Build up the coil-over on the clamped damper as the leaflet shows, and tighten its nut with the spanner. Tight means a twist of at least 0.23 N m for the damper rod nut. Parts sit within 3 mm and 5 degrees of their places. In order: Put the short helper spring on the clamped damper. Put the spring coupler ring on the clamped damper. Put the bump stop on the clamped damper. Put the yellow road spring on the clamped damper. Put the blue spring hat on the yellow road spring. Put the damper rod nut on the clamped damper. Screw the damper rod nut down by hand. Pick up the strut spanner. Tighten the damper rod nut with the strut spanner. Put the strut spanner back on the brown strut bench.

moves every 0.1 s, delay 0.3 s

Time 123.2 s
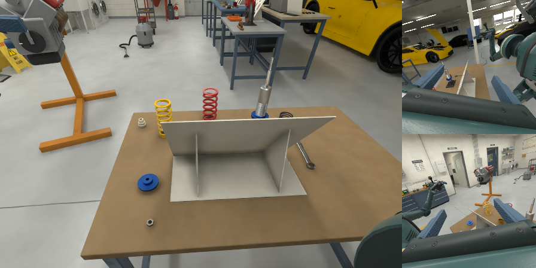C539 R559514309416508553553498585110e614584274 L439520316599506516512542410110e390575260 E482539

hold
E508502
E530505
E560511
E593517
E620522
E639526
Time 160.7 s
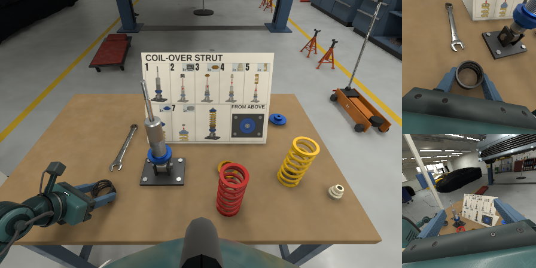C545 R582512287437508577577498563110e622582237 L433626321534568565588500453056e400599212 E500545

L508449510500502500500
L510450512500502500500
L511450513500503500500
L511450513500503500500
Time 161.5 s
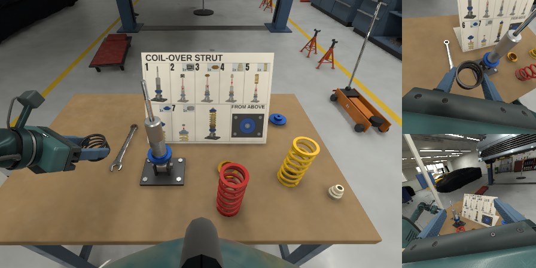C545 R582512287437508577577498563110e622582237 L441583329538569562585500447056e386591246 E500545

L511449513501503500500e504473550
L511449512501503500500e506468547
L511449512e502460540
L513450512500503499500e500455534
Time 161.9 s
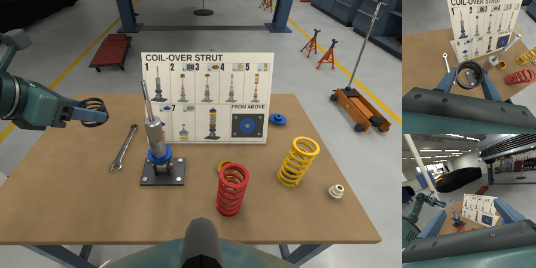C545 R582512287437508577577498563110e622582237 L445563334541569560583500444056e385583264 E500545

L520454511501504499500e507458532
L529463507501504499500e511464528
L537487499501504500500e511479519
L539509493501504500500
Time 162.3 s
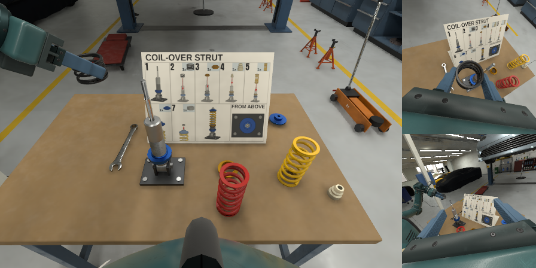C545 R582511287437508577577498563110e622582237 L451541339544569558580500440056e386565282 E500545

L532517491501504499500
L521517492
L511510496
hold
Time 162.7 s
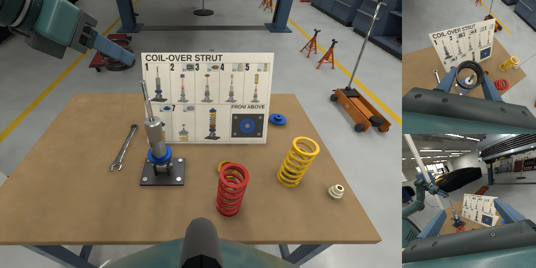C545 R582512287437508577577498563110e622582237 L466539338547568556576500436056e392556291 E500545

hold
L499499499
hold
hold
hold
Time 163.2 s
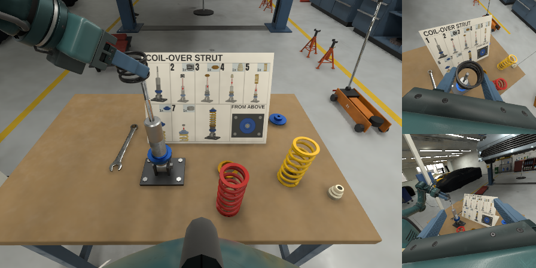C545 R582512287437508577577498563110e622582237 L470542337548568556576500435056e394559292 E500545

L505511506
L509524510
L507536508
L502543503
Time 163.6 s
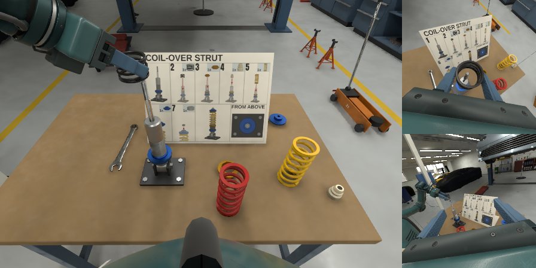C545 R582512287437508577577498563110e622582237 L471544338548568556576500435056e394560292 E500545

L500545500
L500543499
L500536499
L499528499
